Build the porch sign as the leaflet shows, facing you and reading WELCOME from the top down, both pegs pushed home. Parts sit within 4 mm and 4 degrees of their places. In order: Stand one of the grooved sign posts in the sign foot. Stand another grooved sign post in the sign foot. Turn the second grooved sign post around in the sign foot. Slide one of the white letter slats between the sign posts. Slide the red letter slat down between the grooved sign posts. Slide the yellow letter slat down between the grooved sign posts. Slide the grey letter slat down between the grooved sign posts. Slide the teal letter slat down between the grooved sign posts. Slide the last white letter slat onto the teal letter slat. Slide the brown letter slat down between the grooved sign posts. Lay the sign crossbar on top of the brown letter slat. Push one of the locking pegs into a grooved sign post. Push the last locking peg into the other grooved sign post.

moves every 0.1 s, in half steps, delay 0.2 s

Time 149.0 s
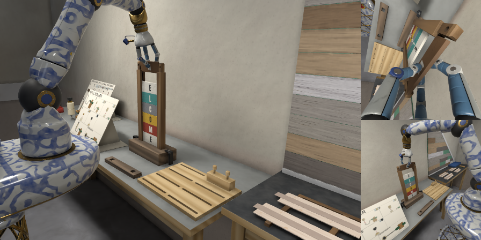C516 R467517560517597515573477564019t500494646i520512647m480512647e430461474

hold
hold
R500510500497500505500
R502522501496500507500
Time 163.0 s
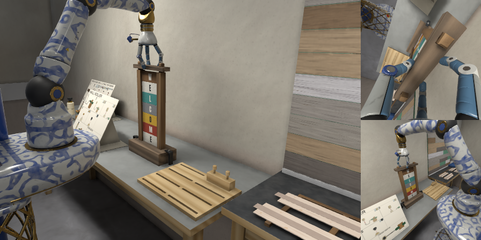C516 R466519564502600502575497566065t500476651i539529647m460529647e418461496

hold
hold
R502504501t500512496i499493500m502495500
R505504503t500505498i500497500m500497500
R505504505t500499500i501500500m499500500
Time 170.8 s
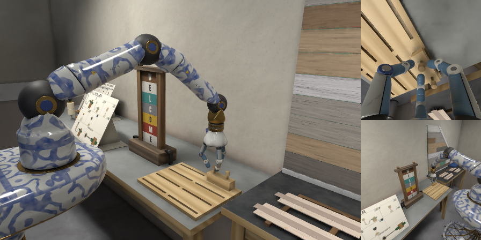C516 R538610490500600500595500469030t500477646i520512646m480512647e476500466

Rt500505500i496498500m505497500
Rt500505500i496498500m505497500
Rt500505500i496497500m505497500
Rt500505500i496497500m505497500
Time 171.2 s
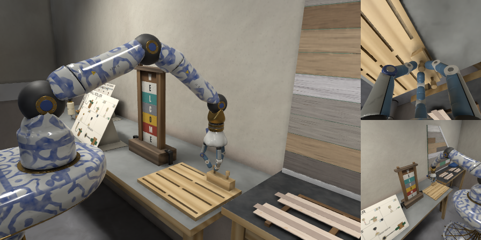C516 R538610490500600500595500469016t500484647i515509646m486508647e476499466

Rt500501500i499499500m502499499
Rt500505497i493496496m507496495
Rt500509494i488493492m513492491
Rt500512494i485492491m515491491
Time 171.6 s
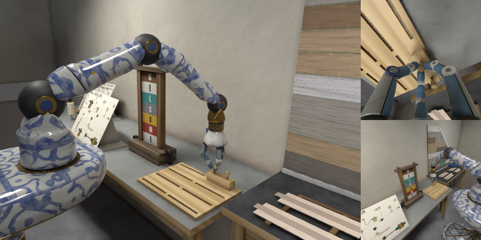C516 R538609490500600500595500469013t500486647i514508647m488507647e476499466

hold
Rt500511495
hold
hold
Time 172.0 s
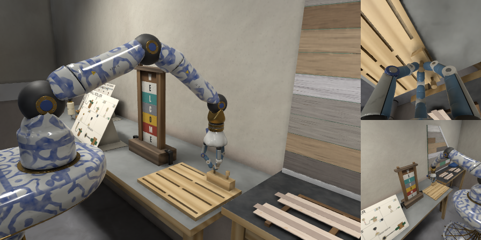C516 R538610490500600500595500469010t500487646i512507646m489506646e476500466

R500478500
R500458500
R496444501502502499500
R487440506504504499500
R463434518511510495500
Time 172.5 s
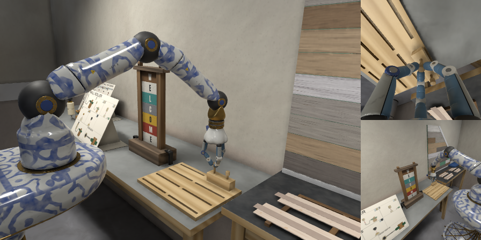C516 R538604490501600500595500468010t500487646i512507646m489506646e474495465

R436434532518516491500
R412432542524520487500
R401434549527522486500
R396436553529522486500
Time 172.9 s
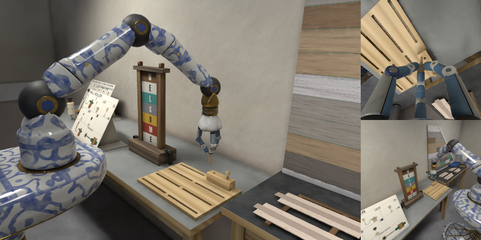C516 R529591495506599510592498460010t500487646i512507646m489506646e462478461

R396440551530522488500
R394442551530522488500
R394442553532520487500
R394440553532518487500
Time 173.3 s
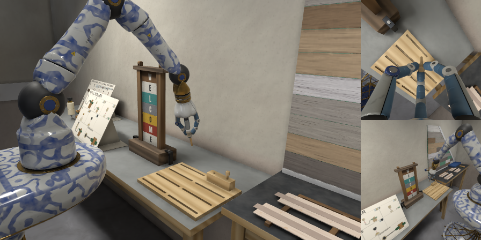C516 R507577506520594529584499445010t500487646i512507646m489506646e443461454

R398438552532518487500
R399438554534516487500
R401436556536516486500
R405432557538516488500
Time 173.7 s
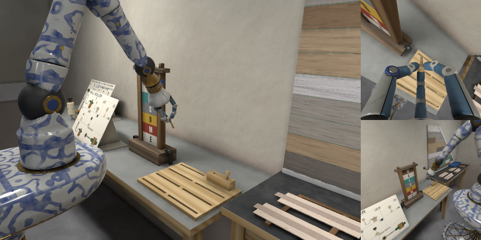C516 R485565518534582546576505435010t500487646i512507646m489506646e428453444

R406428559540516487500
R408424560542516487500
R413422561543516484500
R416422564545516484500
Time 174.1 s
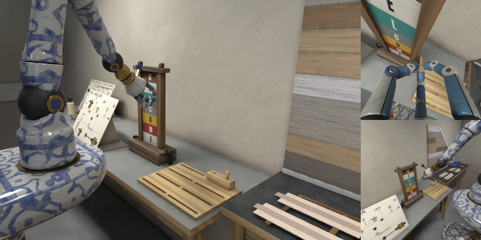C516 R466550530548563561568518429010t500487646i512508646m489506646e418451438

R421422567547518483500
R426424570549520483500
R431426573549520481500e482524579
R441432572547520481500
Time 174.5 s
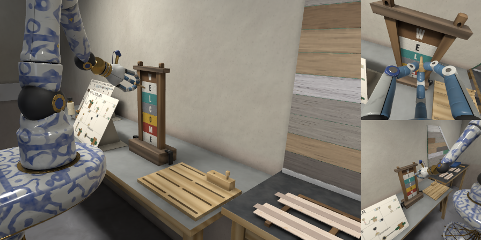C516 R449532543562535570562534429010t500487646i512508646m489506646e415452445

R454440568541518483500t500511494i487491492m514493492
R478458556530512488500
R495476543518506491500
R504488524
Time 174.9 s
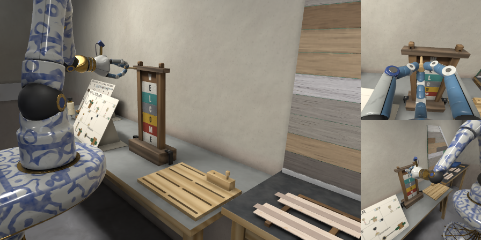C516 R439519555573509568557547433010t500487646i512507646m489506646e411457457

R503496512505500497500
hold
R501500502
hold
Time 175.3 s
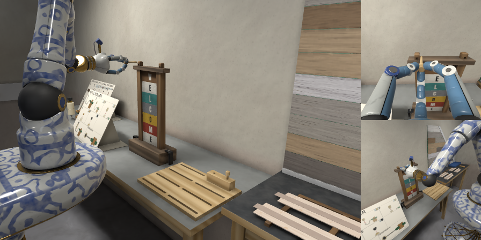C516 R438516561575500566557551435010t500488646i513507646m489506646e411460464

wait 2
R503508510
R503514518498498501500
R504518524499496502500
R506516521499496502500
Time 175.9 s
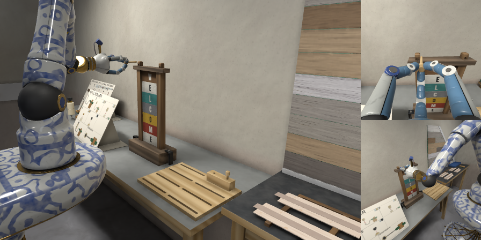C516 R439517562575500566557551435010t500488646i513507646m489506646e411461466

R509510518
R513504517
R514500513
R513500509
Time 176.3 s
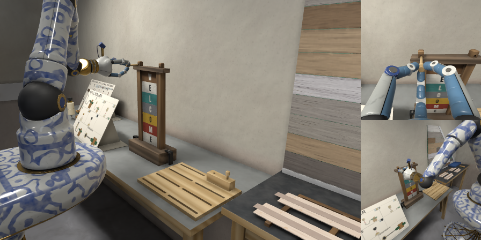C516 R440519567574501567558551436010t500488646i513507646m489506646e412463469

R508500506
hold
hold
hold
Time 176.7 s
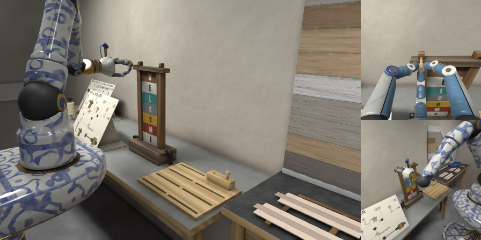C516 R442520569574501568558551436010t500488646i513507646m489506646e412464469

R502500499
R505500503501500498500
R508500506
R508500508501500498500i486492492
R510498508
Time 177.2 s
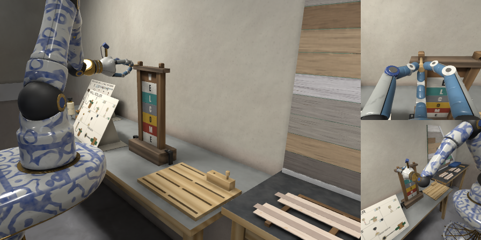C516 R443520570574500568558550436010t500488646i513507646m489506646e413464470

R510498506
R510500506
R508500508
R508500508
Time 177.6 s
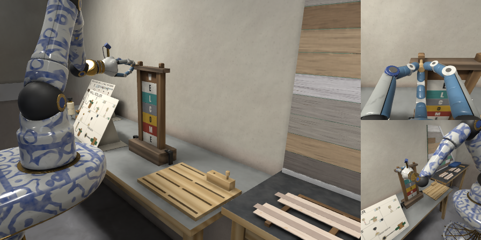C516 R445520571574499568559550436010t500488646i512507646m489506646e413465471

R508500508
R508500506
R508500506
R510500508
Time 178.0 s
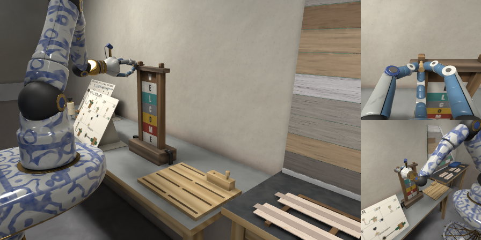C516 R446520573574500568559550436010t500488646i512507646m489506646e414465472

R510500508
R508500508
R508500508
R508500508
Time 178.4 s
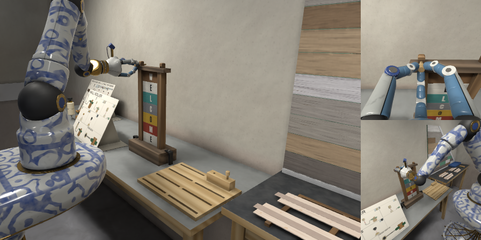C516 R448520574574499568559550437010t500488646i513507646m489506646e415466473

R510500508
R511500510
R502500499m512492493
hold
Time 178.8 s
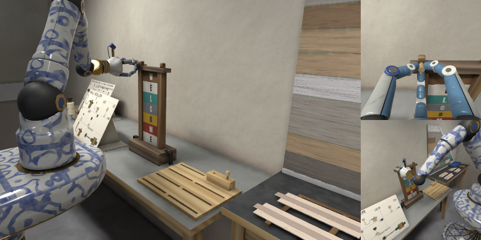C516 R449519575574499568559550437010t500488646i513507646m490507646e415466473

hold
hold
hold
hold
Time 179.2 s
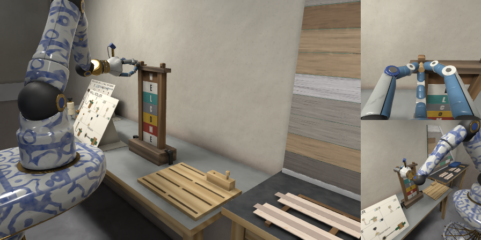C516 R449519575574500568559550437010t500487646i513507646m489506646e415466473

Rt500507497i490495495m508495496
R502502499t500502499i498499499m502499499
Rt500499500i501500500m499500500
R500500500t500499500i501501500m499501500
R499500498t500498500i501501500m498501500
Ri502501500m498502500
R497500497t500493500i506503500m492505500
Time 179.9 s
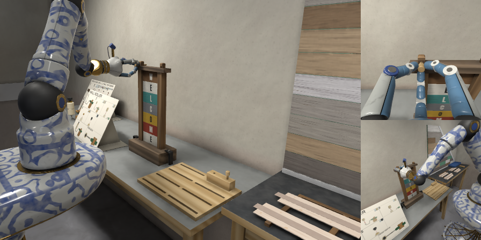C516 R449520575574499568559550436015t500485646i515509646m488507646e415466473

Rt500492500i506503500m491505500
R498498499i504502500
R497498497m496502501
R486500487
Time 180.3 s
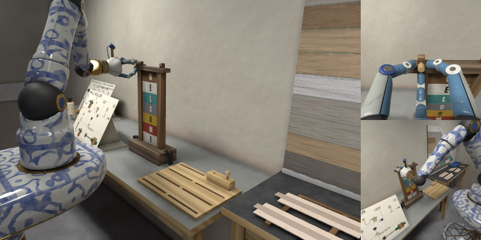C516 R448520574574499568559550436030t500477646i520511646m480512646e415466472

R478500479
R478502471499500502500
R488510464496498507500
R512524451488494516500
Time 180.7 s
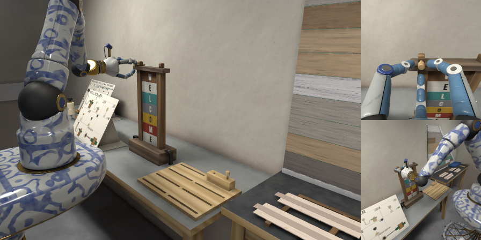C516 R444520570573500568559550437032t500476646i520512646m479513647e413464470

R533538439482490524500
R553550428475488530500
R565558420470488533500
R573562418470488533500
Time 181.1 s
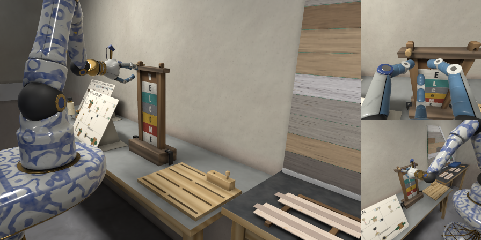C516 R450528558567519571555551434032t500476646i521512646m479513647e416457458

R578562419471490533500
R581562422471494531500
R581562424472496526500
R584560428475500521500
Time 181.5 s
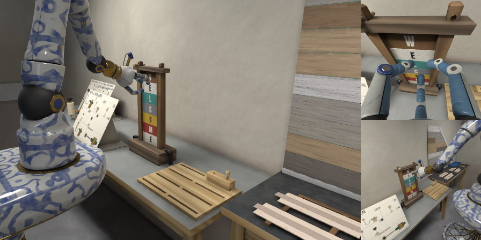C516 R463540543556544570550549428032t500476646i521512646m479513647e419453447

R588560428476502519500
R593558429478504518500
R593554431479508516500
R596552433479510516500
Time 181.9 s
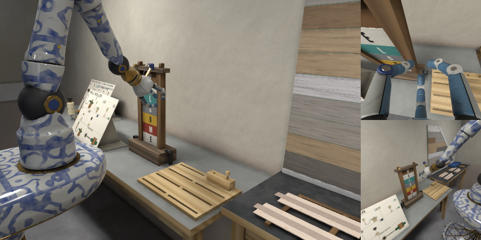C516 R484555526547566558542541419032t500476646i521512646m479513647e427453442

R596550435481512515500
R600550434479512516500
R600548434480512518500
R598548434479510520500
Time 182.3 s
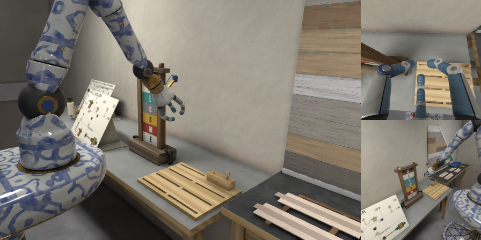C516 R504567511543579544531533411032t500476646i521512646m479513647e440457444

R598550432477508523500
R598552432476504525500
R596552433474504528500
R596556433473502530500e589576522
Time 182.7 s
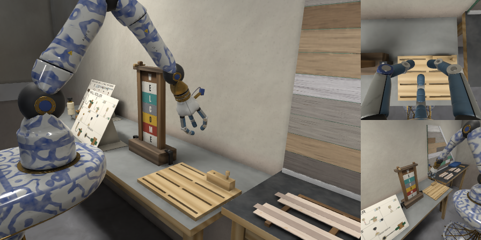C516 R524577497531591528521522405032t500476646i521512646m479513647e455465448

R591560436471498531500e594592518
R581562439472496528500
R569560448476496525500
R545550467484498517500
